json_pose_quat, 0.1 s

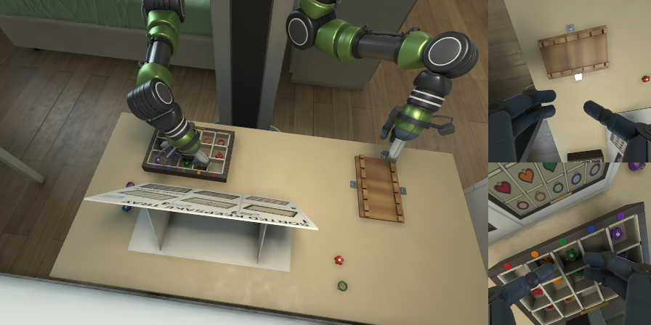R 354 -132 44, -4 -9 -100, -33 -94 10, 38, tips 0 -29 129, 12 26 131, -12 26 131. L 323 379 171, 0 0 -100, 95 -30 0, 36, tips 0 27 129, 12 -26 131, -12 -26 131. Base. Camera 716 54 730, -48 -3 -88, -11 99 3
{"right": {"position": [0.354, -0.132, 0.044], "rotation": [0.047, 0.985, -0.168, -0.011], "gripper": 0.038, "thumb": [0.000, -0.029, 0.129], "index": [0.012, 0.026, 0.131], "middle": [-0.012, 0.026, 0.131]}, "left": {"position": [0.323, 0.379, 0.171], "rotation": [0.001, 0.806, 0.592, -0.001], "gripper": 0.036, "thumb": [0.000, 0.027, 0.129], "index": [0.012, -0.026, 0.131], "middle": [-0.012, -0.026, 0.131]}, "base": [0.000, 0.000, 0.000]}

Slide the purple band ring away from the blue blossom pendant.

{"right": {"position": [0.351, -0.146, 0.089], "rotation": [0.044, 0.975, -0.216, -0.012], "gripper": 0.036, "thumb": [0.000, -0.028, 0.129]}, "left": {"thumb": [0.000, 0.027, 0.130]}}
